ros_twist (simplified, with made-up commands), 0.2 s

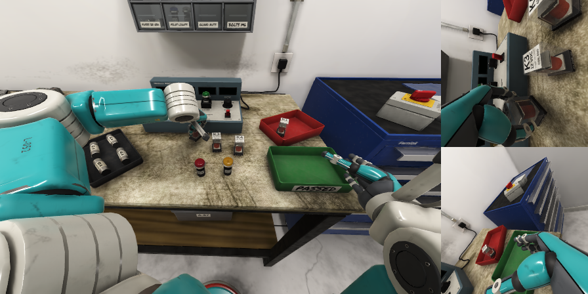R 358 -7 1046, 56 82 -14, 73 -56 -39, 63, tips 10 -8 81, 14 69 82, 3 70 83, -8 70 80, -19 69 68. L 349 329 955, -4 41 -91, -99 -10 0, 31, tips 10 -11 82, 16 -51 83, 5 -52 82, -7 -27 38, -14 -27 34. Camera 109 52 1226, 58 44 -69, 60 -80 0

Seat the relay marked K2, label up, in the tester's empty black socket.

right_twist: {linear: {x: 0.000, y: 0.000, z: 0.000}, angular: {x: 0.00, y: 0.00, z: 0.00}}
right_gripper: {position: 0.063}
right_thumb: {thumb_x: 0.000, thumb_y: 0.000, thumb_z: 0.000}
right_index: {index_x: 0.000, index_y: 0.000, index_z: 0.000}
right_middle: {middle_x: 0.000, middle_y: 0.000, middle_z: 0.000}
right_ring: {ring_x: 0.000, ring_y: 0.000, ring_z: 0.000}
right_little: {little_x: 0.000, little_y: 0.000, little_z: 0.000}
left_twist: {linear: {x: 0.003, y: 0.000, z: -0.013}, angular: {x: 0.01, y: 0.00, z: -0.02}}
left_gripper: {position: 0.016}
left_thumb: {thumb_x: 0.000, thumb_y: 0.000, thumb_z: 0.000}
left_index: {index_x: 0.000, index_y: 0.000, index_z: 0.000}
left_middle: {middle_x: 0.000, middle_y: 0.000, middle_z: 0.000}
left_ring: {ring_x: 0.000, ring_y: 0.000, ring_z: 0.000}
left_little: {little_x: 0.000, little_y: 0.000, little_z: 0.000}
